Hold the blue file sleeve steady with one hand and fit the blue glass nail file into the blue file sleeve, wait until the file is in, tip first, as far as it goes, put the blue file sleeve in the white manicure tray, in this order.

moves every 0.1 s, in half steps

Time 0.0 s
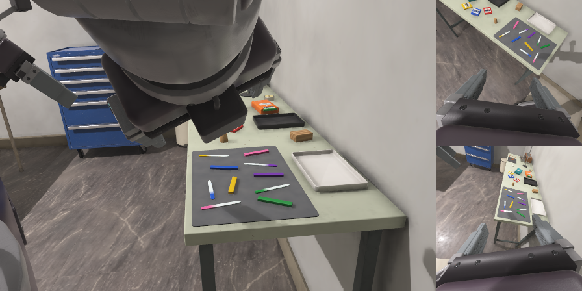C522 R497522327501549587590462521094e497425276 L427533400554573542558503418094e398427352

R501498498 L501498498
B501503497
B504510491
R497500500 L497500500 B508519482
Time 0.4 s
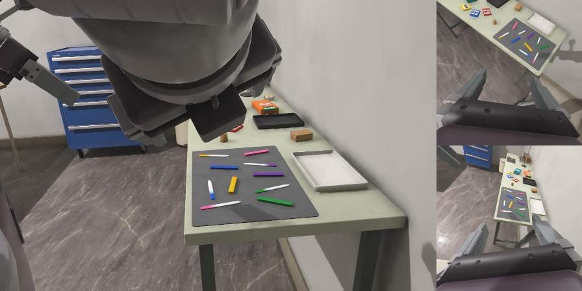C522 R497522327502549587591462519094e496425277 L429533402555573541556504417094e398427354

B512527473
B515536464
B519544457
B522549451
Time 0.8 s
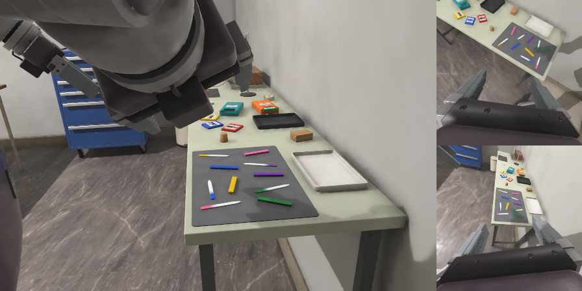C522 R494522336513549586592462508094e489425285 L435533418560573534546503411094e400427372

B524554446
B526558442
B527559440
B527559440
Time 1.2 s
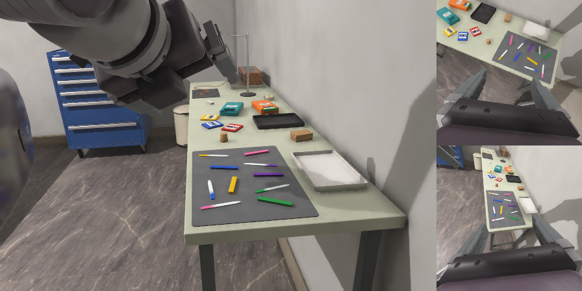C522 R493522350528549582592462491094e479425299 L450533441565573522529503404094e406427401

B527559441
B526557443
B524554447
B521548453
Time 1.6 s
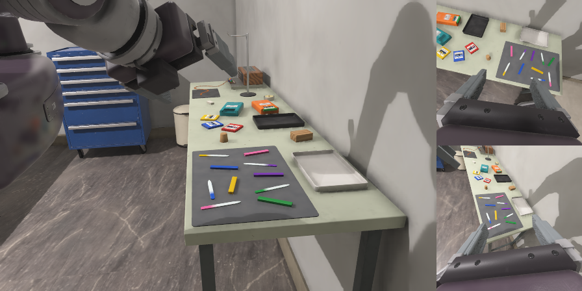C522 R494522363542550576589462476094e471425316 L467534461568573511513503401094e418427428

B518541458
B515534465
B511526474
B507517484
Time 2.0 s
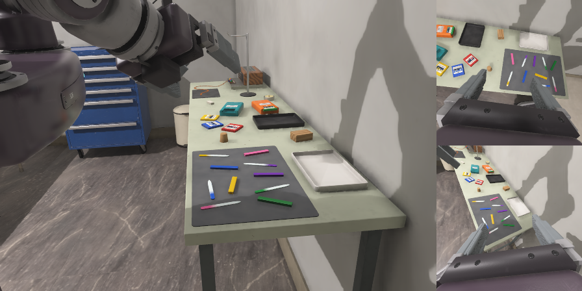C522 R496522370549550572587462467094e469425326 L479534469568573504503503400094e427426444

B503508493
hold
hold
hold
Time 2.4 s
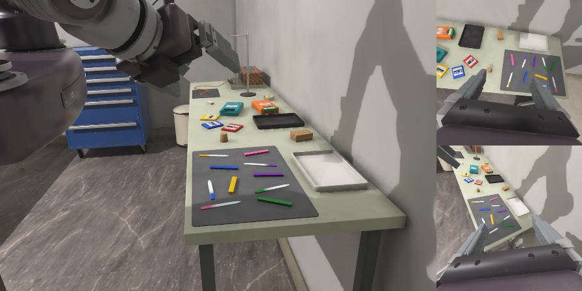C522 R496522369549549572586462466094e468425328 L479533469568573504502503400094e428427446

hold
hold
hold
hold
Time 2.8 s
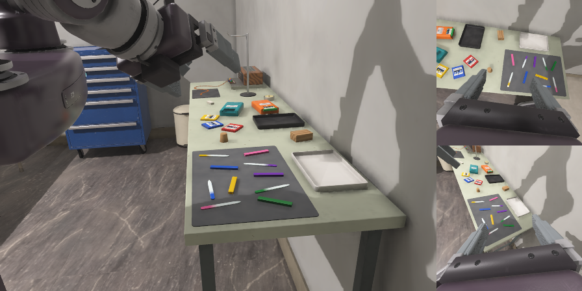C522 R496522370549549572586462467094e468425328 L480533470568573504502503400094e428427446

hold
R500502500497496497460 L495504491500506503460
R502504504495492493460 L491510482499512507460
R502508510489484488460 L487518472498518512460
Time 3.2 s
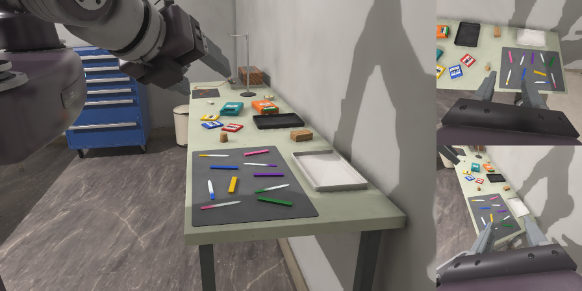C522 R496523371548550572586458472054e469425328 L478535467566575499496503400041e429427446

R503512513485478483464 L480526461499526514474
R503516513484476482500 L477530456497532516500
R500516513482476481500 L474530456496534517500
R502516514482474481500 L469530459499534517500
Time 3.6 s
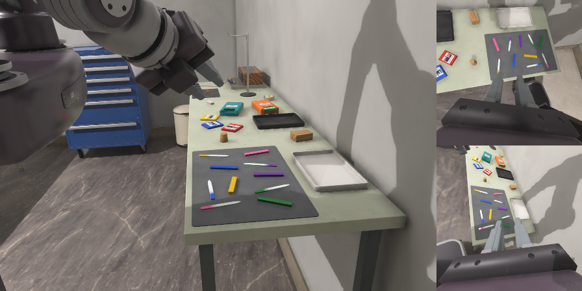C522 R497527374542553574582443495025e470427330 L473542458554583484472499404028e431428449

R502516514482474481500 L466528462501534518500
R501516511484474479500 L465526467501534518500
R500516513485472480500 L464526471502534517500
R502516514485472480500 L462524477505534517500
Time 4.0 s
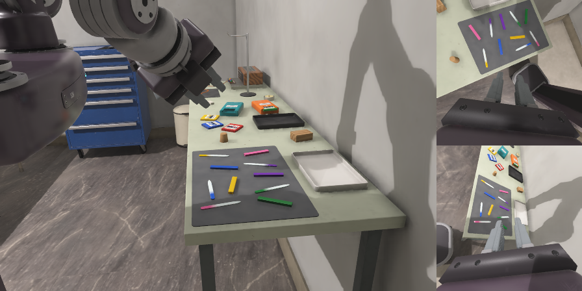C522 R498531378534557575571432519025e472429332 L465548451536589473448496415028e435430452

R502516514485474480500 L461522481505534517500
R500516513485474480500 L463522485506534515500
R498518512486472479500 L462522490506534515500
R500518513486472479500 L462520493507534513500
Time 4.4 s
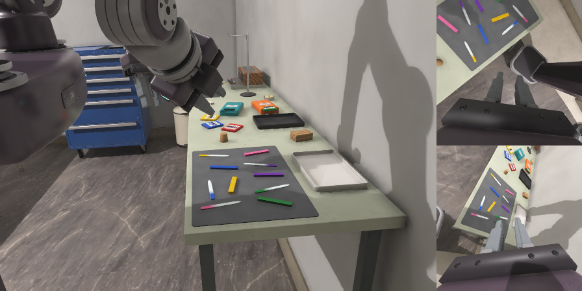C522 R498535381528560575553425540025e474431334 L457554449518594470428492431028e438432454

R501518511488474480500 L467518496508536512500
R500516510488474480500 L469518501508536512500
R498518512488472480500 L471518505510536510500
R498518512488472480500 L472516509508534509500
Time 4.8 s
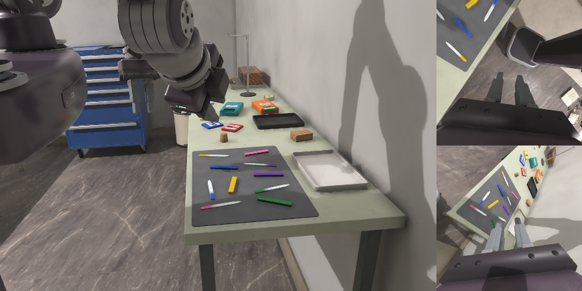C522 R498539385522563574530423556025e476434337 L450558450503596474412490453028e442434456

R498518512488472480500 L474516510509534508500
R498518512489472478500 L478516511509536505500
R498518512489472478500 L484514513509536505500
R498518512491472480500 L489514514510536503500
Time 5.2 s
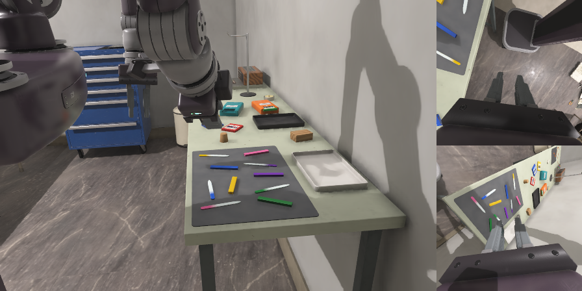C522 R498544388517567573504426567025e478437340 L446562453493598481403488478028e446436459

R498520509491470480500 L494514513510536500500
R497520510491470480500 L504514514510534498500
R497518510491472480500 L513514513509534495500
R497518510491472480500 L517514514508536491500
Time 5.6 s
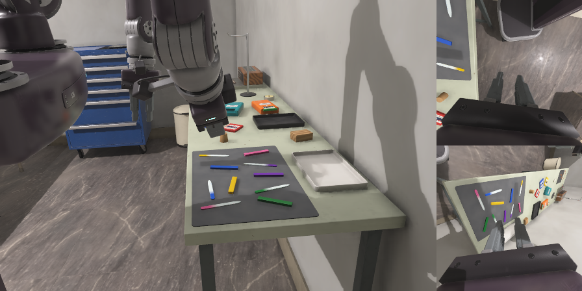C522 R498548391511570571477432570025e479440342 L448565456491599490400492504028e450439459

R497518510491470480500 L521514512507536488500
R498520509492470478500 L523514513510534488500
R497520507494470479500 L523514513509534489500
R495518509492472481500 L522512510510534490500
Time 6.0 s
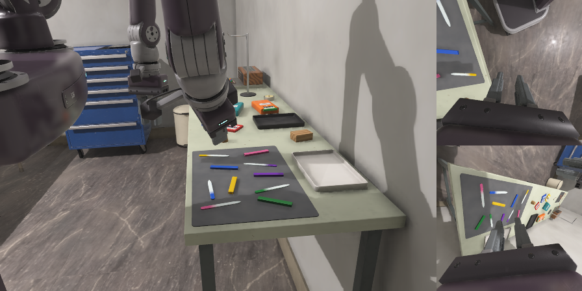C522 R498553393506573568451443565025e481444345 L453569460498600497405499531028e452442459

R497518510492472481500e495516509 L522510510510534490500e516512500
R498520509494470479500 L522510510510536490500e516512503
R495520509494470479500 L524510512512536492500
R495520509494470479500 L524508512512534492500
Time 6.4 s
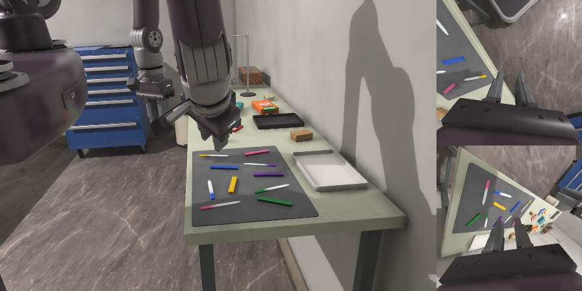C522 R497558396502576565429456554025e480448347 L459572463505600506417501556028e456444459

R497520507495470481500 L525508510512534492500
R497520507494470482500 L525508507512534492500
R497520507495470481500 L525508507513534493500
R497520507495470481500 L527506504512534492500
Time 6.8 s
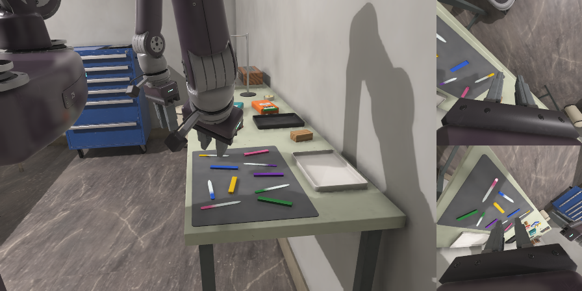C522 R497563398499578563414468539025e481451350 L464574465512599512432499574028e458447459

R495522509495468481500 L530506501510536490500
R495520509495468481500 L533506494509536489500
R497520507495470481500 L536504488507534488500
R497520507497470482500 L538502485506534487500
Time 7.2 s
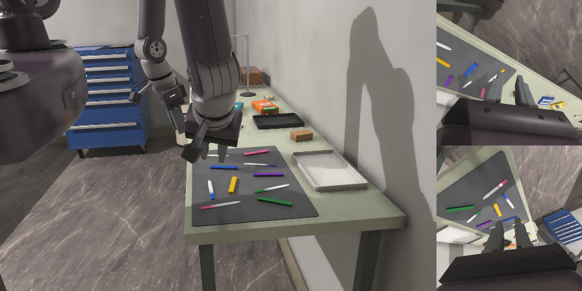C522 R496568401496581558402484514025e481455353 L473575463524596514458498591028e461451458

R495520506497470482500 L539502480504534485500
R495520506497470482500 L537502473504534485500
R495518506495472483500 L537502470501534486500
R497514503497478487500 L538500466500536484500
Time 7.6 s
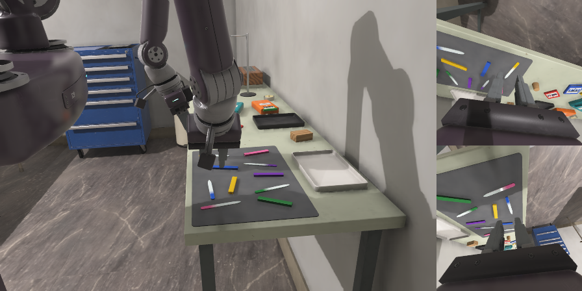C522 R496573403494584554400497492025e481459356 L482576458537592508483499599028e463454457

R499508502499486492500 L536498462501534483500
L532496457499534482500
L529498454497534482500
L527506457496528486500
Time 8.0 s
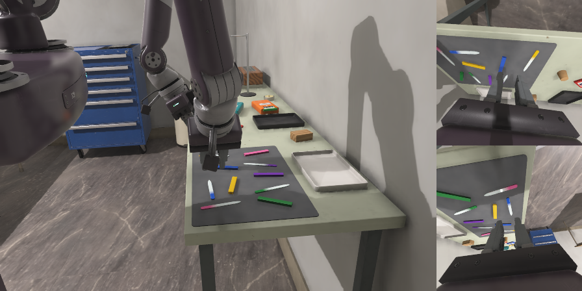C522 R495574403493584554401500488025e481460357 L490576449549587496509500600028e466457456

L526518464496522489500
L523534475498514493500
L518546487498506496500
L512540494500502497500
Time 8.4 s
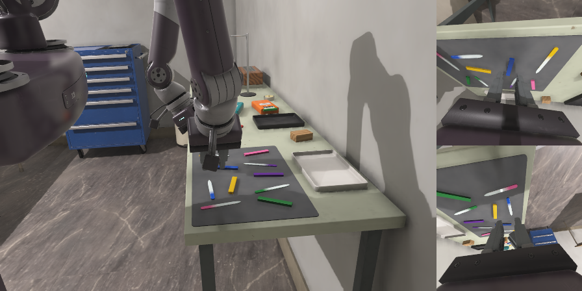C522 R496574403494584554401500488025e481460357 L495585444552585490518501598028e470466455

L505526497
L500512497
hold
hold
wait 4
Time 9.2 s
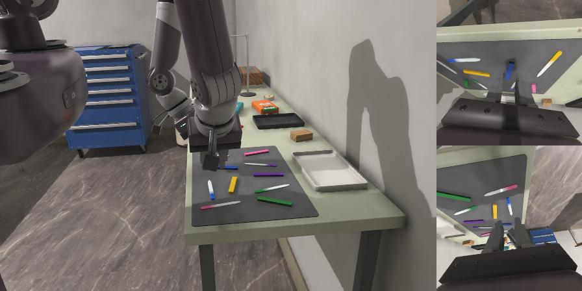C522 R495574403493584554401500488025e481460357 L495587444552585490518500598028e471470455

R497498497 L500496497
hold
hold
L497498497
hold
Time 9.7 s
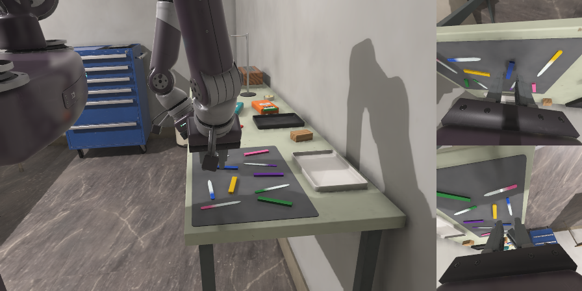C522 R495574403493584554401500488025e481460357 L495587444552585490518500598028e471470455

L501504498
L504514498
R500498497 L507522498
L508528499
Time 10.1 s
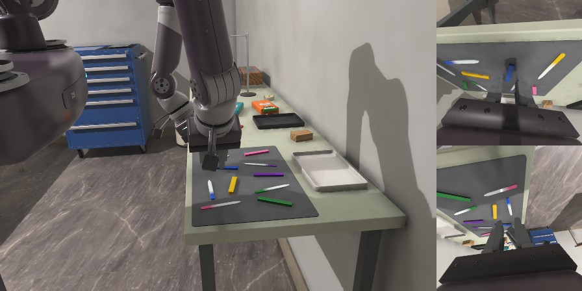C522 R495574403493584554401500488025e481460357 L496590444552585490518500598028e472473455

L507524498
L504514498500498500500
L501506498
hold
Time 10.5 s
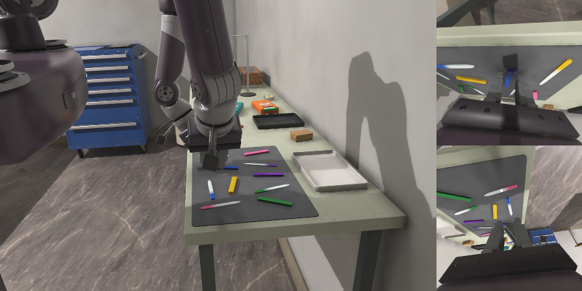C522 R495574403493584554401500488025e481460357 L498595444552585490517500599028e473477454

hold
hold
L500498497500500500472
hold
hold
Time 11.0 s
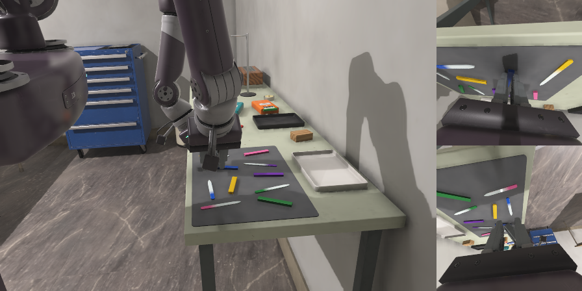C522 R495574403493584554401500488025e481460357 L498595444552585490517501599011e474477454

hold
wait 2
R497512503 L498490499501502498500
R497528507 L498480499503504497500
R497544510 L503470497504506495500
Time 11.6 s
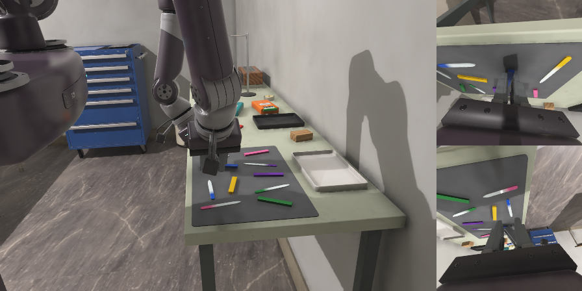C522 R495577404493584554401500488025e482463358 L498593444553584490519499598011e473476454

R497552513 L509458492506508492500
R495542509 L517454483512512489500
R497526503 L526452474515516484500
R498510499 L532452467515518481500
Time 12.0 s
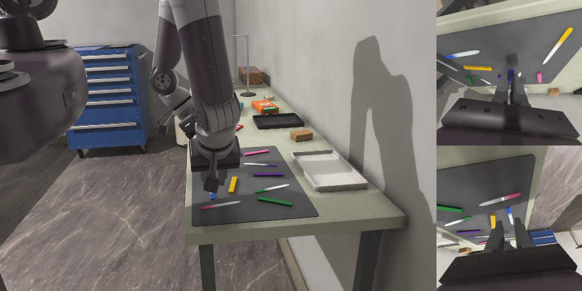C522 R495586407493584554401499488025e483472361 L502583441559580492527489596011e474468450

L534452461516520480500
L537452460518522478500
L537454463516520480500
L536456465516520480500
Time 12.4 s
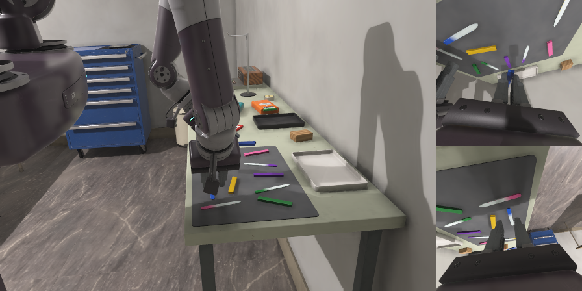C522 R495587407493584554401500488025e483472361 L510573433569572492538472588011e476463441

L532460467515518481500
L521468474510514488500
L513480484506508492500
L506490492
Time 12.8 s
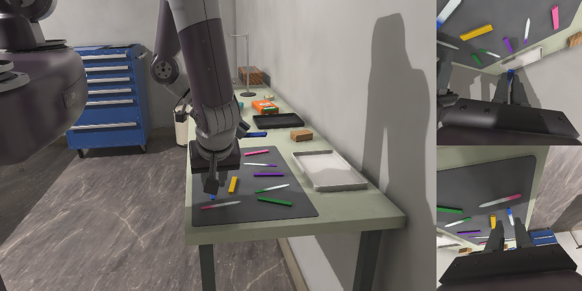C522 R495587407493584554401500488025e483472361 L515566427575565491544461581011e477460435

hold
hold
hold
R496506502
R495516506500498500500
